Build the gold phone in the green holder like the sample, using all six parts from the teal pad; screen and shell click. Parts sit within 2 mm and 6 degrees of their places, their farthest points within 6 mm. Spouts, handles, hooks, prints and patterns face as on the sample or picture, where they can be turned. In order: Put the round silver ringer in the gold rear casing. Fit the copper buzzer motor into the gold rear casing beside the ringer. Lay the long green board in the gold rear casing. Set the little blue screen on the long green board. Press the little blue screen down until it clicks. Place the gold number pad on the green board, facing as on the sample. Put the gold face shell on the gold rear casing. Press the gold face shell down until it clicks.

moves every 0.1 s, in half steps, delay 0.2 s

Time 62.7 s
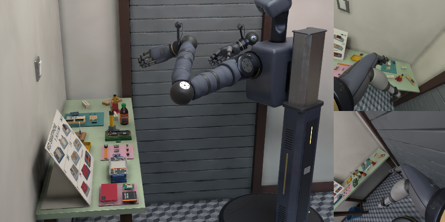C520 R568654858449544426427523565096t515488623i521606624m504606625r487607622l472604602e669684870 L481632779465555575591502541096t515512623i521394624m504394625r487393622l472396602e513643683

hold
Rm500498500
Ri498500500m500481499r500489501l500498501
Ri496500500m500456485r500458494l502476507
Ri495500500m502444462r502436467l506446496
Rm502458456r503448447l507438468
Ri498500500m502481468r502475456l504461454
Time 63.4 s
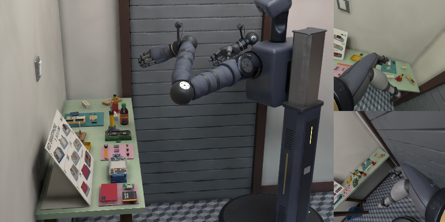C520 R568654858449544426427523565086t515488623i518605624m504573618r487578620l473590608e669684870 L481632779465555575591502541096t515512623i521394624m504394625r487393622l472396602e513643683

Rl502488462
Rm500499494l500500484
Rm500500495r500501495l501500495
R500496500 L500496500
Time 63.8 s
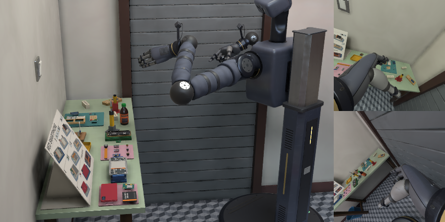C520 R568654858449544426427523565071t515488623i516605624m506543579r490539571l478539563e669684870 L481632779465555575591502541096t515512623i521394624m504394625r487393622l472396602e513643683

R500486500e500486500 L500484500e500486500
R500470500l500501499e500470498 L500470500e500470500
R502458500e500458500 L502458500e500458500
R502450500e498454504 L502450500e498454502
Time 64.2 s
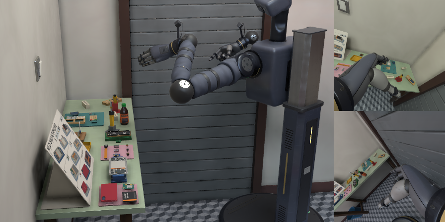C520 R568652858449544426427523565072t515488623i516605624m506543574r490540567l479538560e669683871 L481630780465555575591502541096t515512623i521394624m504394625r487393622l472396602e512642683

R500450500e496454504 L500452500e498454502
R500454500e498456502 L500454500e500456500
R500460500e500458500 L500458500e500458500
R500460500e500460500 L500460500e500460500
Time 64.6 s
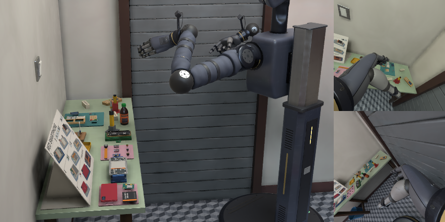C520 R568642858449544427427523565072t515488623i516605624m506543574r490540566l479539560e668673871 L481620779465555575591502541096t515512623i521394624m504394625r487393622l472396602e512632683

R500462500e500462500 L500462500e502462500
R500462500e500462500 L500462500e500462500
R500462500e500462500 L500462500e500462500
R500462498e500462500 L500462500e500462500
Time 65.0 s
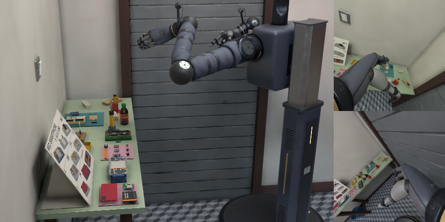C520 R568632858449544426427523565072t515488623i516605624m506543574r490540566l479539560e668664871 L481610779465555575591502541096t515512623i521394624m504394625r487393622l472396602e512623683

R500462498e500462498 L500462500e500462500
R500470500e506464494 L502470500e504466498
R500484500e508478493 L502484500e504478496
hold
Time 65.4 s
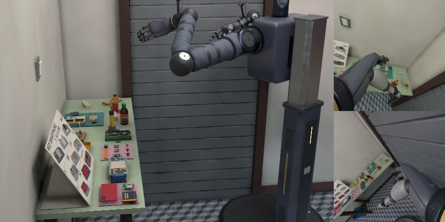C520 R568624858449544426427523565072t515488623i516605624m506543574r490540566l479539560e668655871 L481602780465555575591502541096t515512623i521394624m504394625r487393622l472396602e512614683

hold
R500498502 L498498500
hold
hold
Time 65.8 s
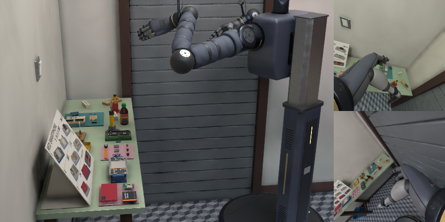C520 R568623858449544426427523565072t515488623i516605624m506543574r490540566l479539560e669652870 L481601780465555575591502541096t515512623i521394624m504394625r487393622l472396602e513611682

B500500501
B500500506
B500500512
B500500519
B500500525
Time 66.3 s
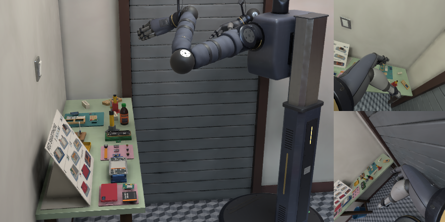C520 R568623858449544426427523564072t515488623i516605624m506543574r490540566l479539560e669652871 L481601779464555575591502542096t515512623i521394624m504394625r487393622l472396602e513611682

L500500498 B500500531
B500500536
R498500498 L500500498 B500500542
B500500547
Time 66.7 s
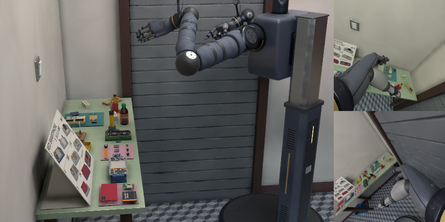C520 R560623853455544423422523559072t515488623i516605624m506543574r490540566l479539560e660652873 L480601768459555572588502548096t515512623i521394624m504394625r487393622l472396602e519611673

B500500552
B500500556
L502498498 B500500561
B500500566
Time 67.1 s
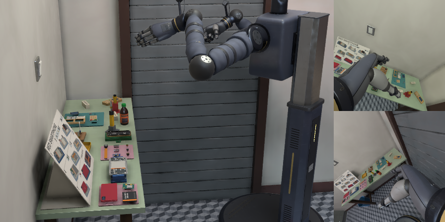C520 R547623842466544417415523547072t515488623i516605624m506543574r490540566l479539560e643652876 L480601746449555566580502560096t515512623i521394624m504394625r487393622l472396602e532612659

B500500570
R500498498 B500500572
B500500575
B500500578
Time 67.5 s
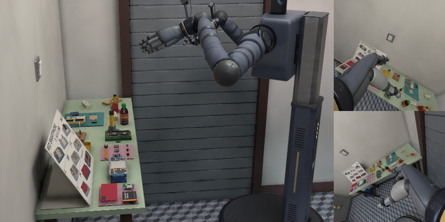C520 R532623824483544412407523529072t515488623i516605624m506543574r490540566l479539560e619652876 L485601716437555554566502575096t515512623i521394624m504394625r487393622l472396602e554612641

B500500580
B500500582
B500500583
B500500584
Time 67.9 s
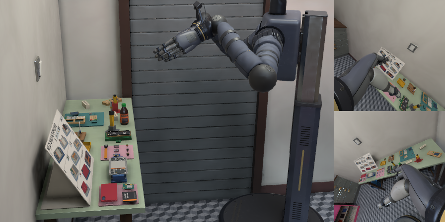C520 R519623798505544411403523507072t515488623i516605624m506543574r490540566l479539560e591652870 L499601683426555538547502588096t515512623i521394624m504394625r487393622l472396602e583612626

B500500584
L502500500 B500500585
B500500584
B500500582
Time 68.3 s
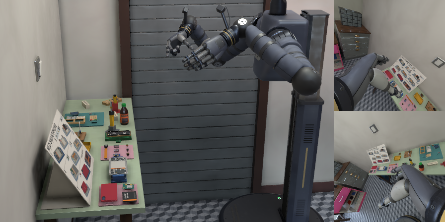C520 R512623769527544415404523482072t515488623i516605624m506543574r490540566l479539560e564652857 L522601652419555518523502597096t515512623i521394624m504394625r487393622l472396602e618612618

B500500580
B500500579
B500500577
B500500573
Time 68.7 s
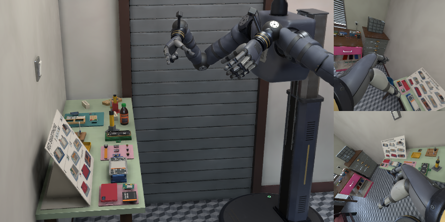C520 R513623739548544424412523458072t515488623i516605624m506543574r490540566l479539560e541652837 L552601628417555497498502600096t515512623i521394624m504394625r487393622l472396602e653612620

B500500569
B500500566
B500500562
L498500500 B500500558
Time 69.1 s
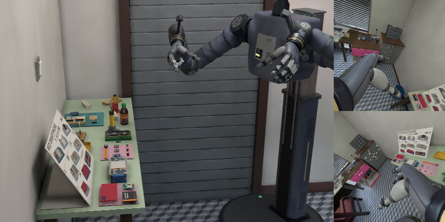C520 R520623713564544437424523440072t515488623i516605624m506543574r490540566l479539560e525652815 L583601614420555478475502597096t515512623i521394624m504394625r487393622l472396602e683612629

B500500553
B500500548
R498500502 B500500542
L498498502 B500500536
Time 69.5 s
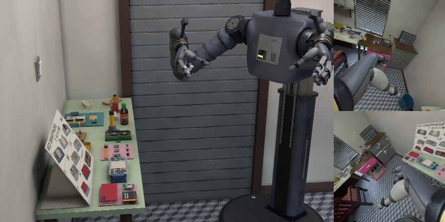C520 R530623694574544449436523427072t515488623i516605624m506543574r490540566l479539560e516652795 L609601607425555464458502591096t515512623i521394624m504394625r487393622l472396602e706612640

B500500531
B500500525
B500500519
R500500502 L498500500 B500500513
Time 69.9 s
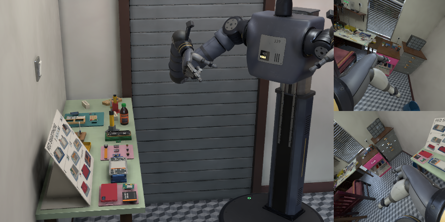C520 R538623683579544458445523420072t515488623i516605624m506543574r490540566l479539560e513652781 L627601606430555456448502585096t515512623i521394624m504394625r487393622l472396602e719612650

R498500502 B500500507
B502500501
B508500497
B518500493
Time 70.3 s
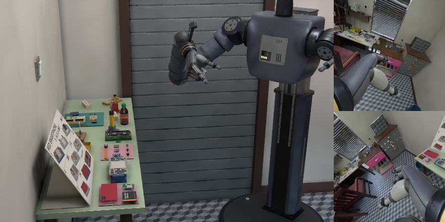C520 R541623679581545462448523418072t515488623i516605624m506543574r490540566l479539560e512652776 L633601606432555453444502583096t515512623i521394624m504394625r487393622l472396602e723612653

B528500489
B536500486
B544499483
B551499480
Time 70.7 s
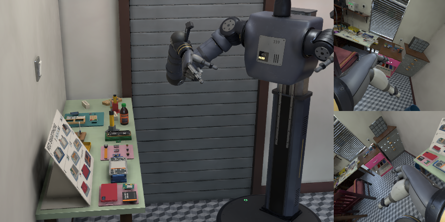C520 R535622676580545460447523418072t515488623i516605624m506543574r490540566l479539560e507652773 L626600601431555454446502584096t515512623i521394624m504394625r487393622l472396602e717612647

B557499479
L494500498 B561499479
B565499476
R498500500 B567498475
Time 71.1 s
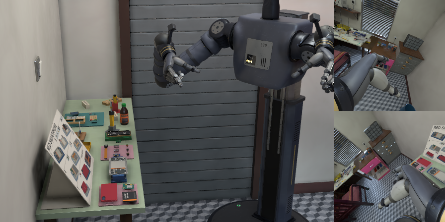C520 R516623665578545456442523422072t515488623i516605624m506543574r490540566l479539560e493652764 L602601586428555458450502587096t515512623i521394624m504394625r487393622l472396602e695612626

R498500502 B568498475
B568498476
B566499477
L502500500 B563499478
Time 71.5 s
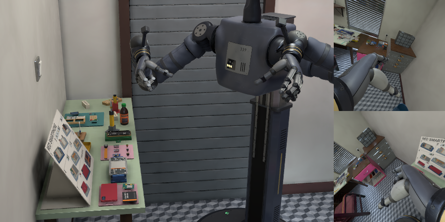C520 R488623653574545450436523426072t515488623i516605624m506543574r490540566l479539560e474652754 L568601567425555464457502590096t515512623i521394624m504394625r487393622l472396602e664611600

B558499479
B553499480
B546499483
B539499486
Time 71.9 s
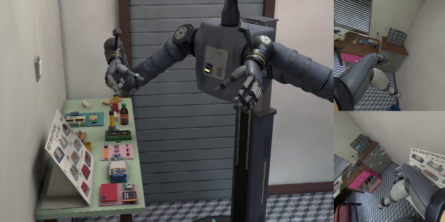C520 R462623642571544445432523431072t515488623i516605624m506543574r490540566l479539560e455652744 L535601551423556469464502593096t515512623i521394624m504394625r487393622l472396602e634611578

R504498502 B531499489
B522500493
B512500497
hold
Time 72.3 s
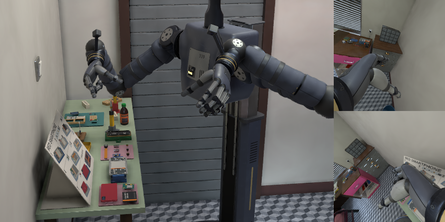C520 R444623637568544442428523434072t515488623i516605624m506543574r490540566l479539560e443652740 L513601543422556472468502595096t515512623i521394624m504394625r487393622l472396602e614611565

hold
hold
L500500500
hold
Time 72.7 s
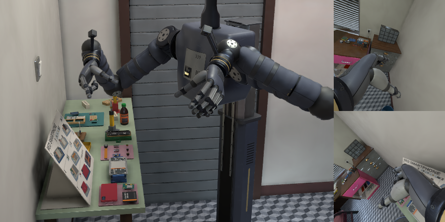C520 R442623636568544441428523434072t515488623i516605624m506543574r490540566l479539560e440652738 L511601541421555473469502595096t515512623i521394624m504394625r487393622l472396602e611611563

hold
hold
hold
hold
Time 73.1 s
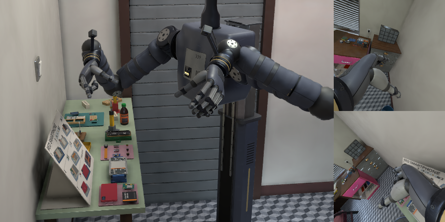C520 R442623636568544441428523435072t515488623i516605624m506543574r490540566l479539560e440652738 L511601541421555473469502595096t515512623i521394624m504394625r487393622l472396602e611611563

hold
hold
R498500500500502496500
R496498502497504490500
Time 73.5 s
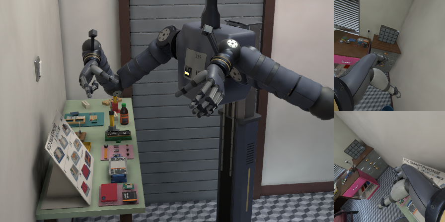C520 R442623637568544441428523435072t515488623i516605624m506543574r490540566l479539560e440652738 L511601541421555473469502595096t515512623i521394624m504394625r487393622l472396602e611611563

R494498504495508484500
R490498507494512476500e511508517
R485496509493516466500e512508521
R477494512491520459500e518512525
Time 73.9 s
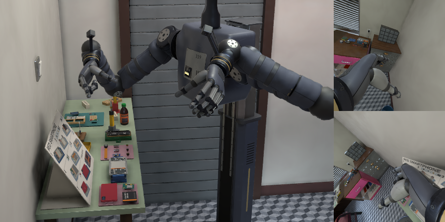C520 R441622637568539438428527437072t515488623i516605624m506543574r490540566l479539560e442654739 L511601541421555473469502595096t515512623i521394624m504394625r487393622l472396602e611611563

R473494514490524453500e522514526
R467494519488526447500e526516532
R460496525487528441500e531516536
R452498532485530433500e533516540
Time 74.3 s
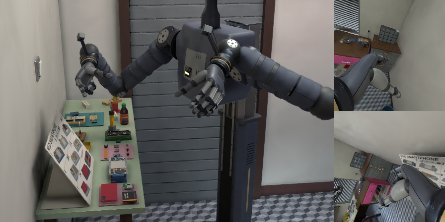C520 R437621638567518428429542444072t515488623i516605624m506543574r490540566l479539560e445656745 L511601541421555473469502595096t515512623i521394624m504394625r487393622l472396602e611611563

R447498538482532427500e537514543
R439502547480534423500e540512547
R434504555480534419500e542508549
R431508563476534416500e544506549
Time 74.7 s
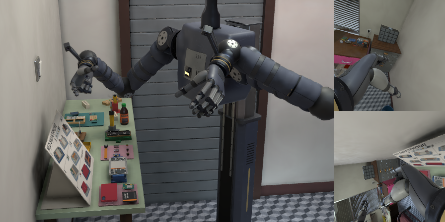C520 R427618644549481415444568452072t515488623i516605624m506543574r490540566l479539560e452659754 L511601541421555473469502595096t515512623i521394624m504394625r487393622l472396602e611611563

R429512572471534414500e546502553
R430518580469534414500e548498553
R432520587465534412500e550496550
R437522593457534413500e554496548
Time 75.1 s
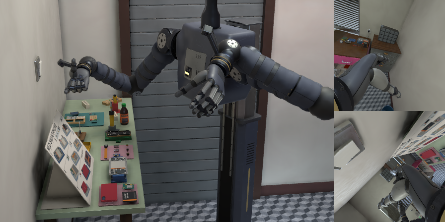C520 R408619659496446416486584447072t515488623i516605624m506543574r490540566l479539560e462660765 L511601541421555473469502595096t515512623i521394624m504394625r487393622l472396602e611611563

R445526596451534413500e558494546
R456530602445532416500e563494541
R468534607438532420500e571498539
R479538614432534423500e579498534
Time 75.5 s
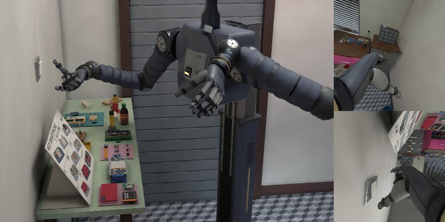C520 R392624680439446442520561423072t515488623i516605624m506543574r490540566l479539560e474659776 L511601541421555473469502595096t515512623i521394624m504394625r487393622l472396602e611611563

R491540617430536429500e586496530
R505540618429538439500
R515540619430538447500
R521538619434538455500e588482521
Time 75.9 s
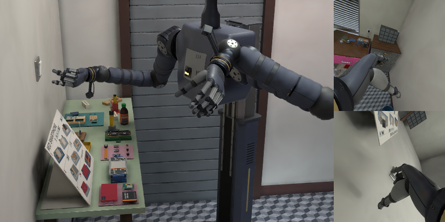C520 R385633706405475483517503402072t515488623i516605624m506543574r490540566l479539560e490658784 L511601541421555473469502595096t515512623i521394624m504394625r487393622l472396602e611611563

R527534616437538461500e582474522
R535528612441538468500e577472516
R538524605448536476500e573470513
R539518595452534482500e565468509
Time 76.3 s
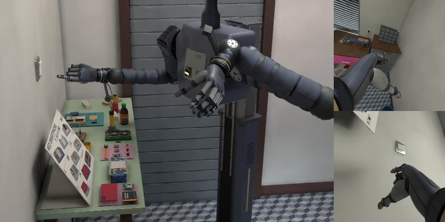C520 R389642734402511515482454413072t515488623i516605624m506543574r490540566l479539560e509654789 L511601541421555473469502595096t515512623i521394624m504394625r487393622l472396602e611611563

R539512587459532487500e557468508
R536508576465530491500e549470506
R533506566469526494500e540472505
R528502554476520496500e532474504
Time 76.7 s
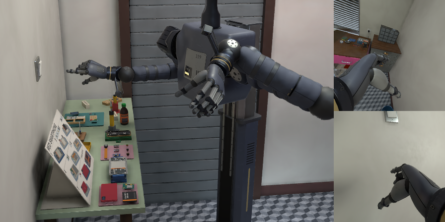C520 R397647754410532529457434439072t515488623i516605624m506543574r490540566l479539560e524647791 L511601541421555473469502595096t515512623i521394624m504394625r487393622l472396602e611611563

R523500542482516497500e524480502
R516500529488512499500e516486501
R509500517494508500500e510492501
R505500508498504500500
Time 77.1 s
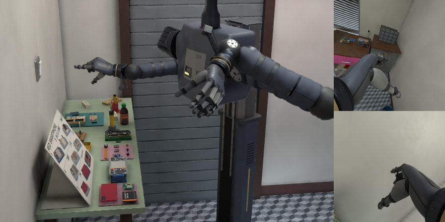C520 R405648769418544536444425465072t515488623i516605624m506543574r490540566l479539560e532641792 L511601541421555473469502595096t515512623i521394624m504394625r487393622l472396602e611611563

hold
hold
R499518516497500490500t500505501i500495501e502496500
R498538532495500480500t500512501i500489501e504488504
